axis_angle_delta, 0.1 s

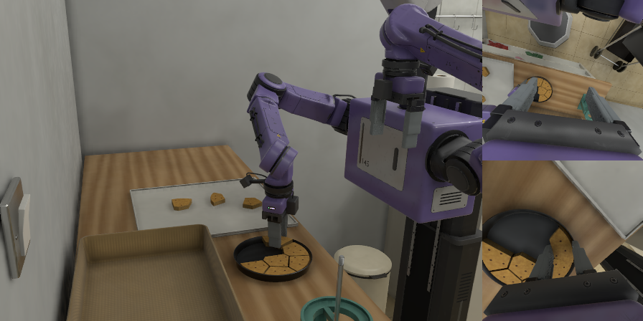R 430 31 31, -7 -8 -99, -67 -74 11, 38. L 260 200 318, 0 0 -100, 0 100 0, 94. Base. Camera 866 954 566, -33 -89 -32, -94 34 1

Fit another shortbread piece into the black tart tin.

right position: 0.0 0.0 -0.1; gripper: 3.6
left position: 0.0 0.0 0.0
